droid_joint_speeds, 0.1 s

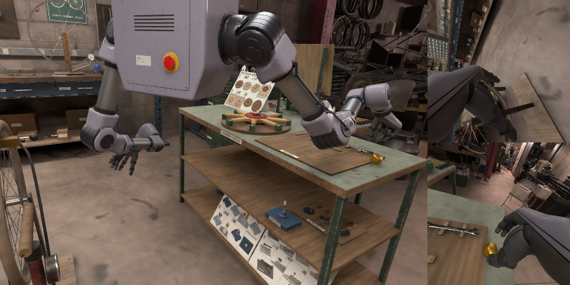R joints 29 32 77 13 -71 48, 610 -553 915, 19 16 -97, 65 -76 1, 49, tips 15 15 125, 23 79 125, 5 80 125, -11 40 66, -27 37 59. L joints -20 12 95 -24 -95 69, 189 445 667, -52 1 -85, -22 -97 12, 96, tips 15 12 123, 26 -105 124, 5 -106 125, -16 -106 122, -40 -102 103. Torso joints 433. Base. Camera -624 -470 1232, 83 45 -33, 49 -87 4

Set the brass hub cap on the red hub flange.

[0.02, 0.23, -0.43, 0.93, 0.55, -0.94, 0.47, 0.000, 0.000, 0.000, 0.000, 0.000, 0.000, 0.000, 0.000, 0.000, 0.000, 0.000, 0.000, 0.000, 0.000, 0.000, 0.01, 0.00, 0.00, 0.00, 0.00, 0.00, 0.00, 0.000, 0.000, 0.000, 0.000, 0.000, 0.000, 0.000, 0.000, 0.000, 0.000, 0.000, 0.000, 0.000, 0.000, 0.000, 0.000, 0.000, 0.000, 0.00]
